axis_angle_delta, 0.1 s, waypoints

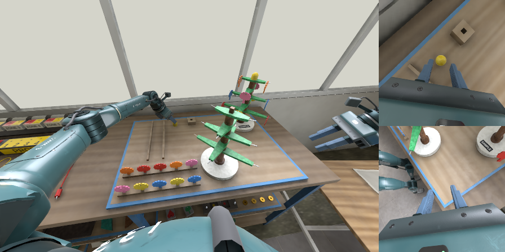R 513 -367 194, 4 58 -82, 100 -7 0, 42. L 695 249 67, 39 -32 -86, -62 -79 1, 41. Base. Camera 113 18 529, 75 16 -64, 21 -98 0

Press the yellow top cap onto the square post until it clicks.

right position: 0.0 0.1 0.0
left position: 0.2 0.0 -0.2; rotation: 0.79 -0.59 0.14 0.2
base: 0.0 0.1 -0.1
